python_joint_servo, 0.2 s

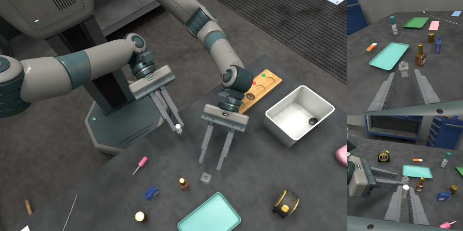R joints 90 -8 -117 104 -149 96 -55, 623 141 137, 86 0 -50, 0 -100 0, 14. L joints 32 31 -25 85 77 -56 136, 746 175 50, 49 -71 -50, -82 -57 0, 45. Torso joints 720. Camera 920 53 724, -49 14 -86, 50 85 -14
right.servo_j([1.574, -0.147, -2.043, 1.820, -2.609, 1.667, -0.963])
right.gripper.move(0.014)
left.servo_j([0.554, 0.534, -0.437, 1.483, 1.348, -0.969, 2.374])
left.gripper.move(0.045)
torso.move(0.720)

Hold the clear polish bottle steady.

right.gripper.move(0.009)
left.servo_j([0.569, 0.493, -0.453, 1.423, 1.336, -0.950, 2.341])
